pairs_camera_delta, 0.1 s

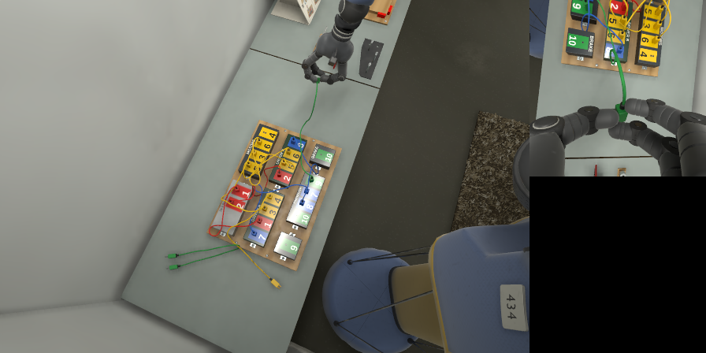R 185 -327 1058, -19 45 87, -93 -36 -2, 0, tips 0 -10 158, 15 18 163, -15 -1 157. Base. Camera 2005, -5 -32 -95

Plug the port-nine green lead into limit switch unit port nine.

position x=-16 y=+9 z=-23 rotation rx=-9.6 ry=-2.1 rz=+1.8 thumb thumb_x=+0 thumb_y=+17 thumb_z=-12 index index_x=+0 index_y=-22 index_z=-13 middle middle_x=+0 middle_y=-8 middle_z=-5 | base forward=+0 left=+0 turn_left=+0.0
